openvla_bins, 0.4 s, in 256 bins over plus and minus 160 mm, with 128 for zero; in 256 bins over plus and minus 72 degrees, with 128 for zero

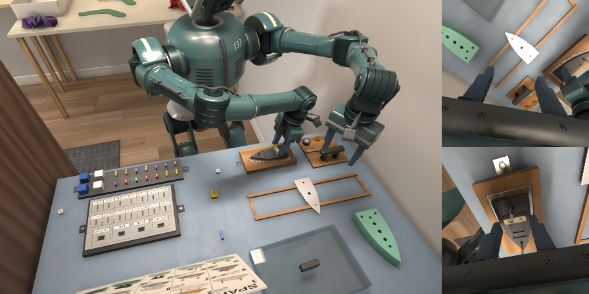R 205 -1 916, -20 69 70, 23 73 -65, 44. L 310 14 675, -1 67 74, -67 -55 49, 66. Base. Camera 743, 0 -67 -74

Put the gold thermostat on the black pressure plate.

113 93 75 130 131 125 102 128 128 128 128 128 128 152 128 128 128
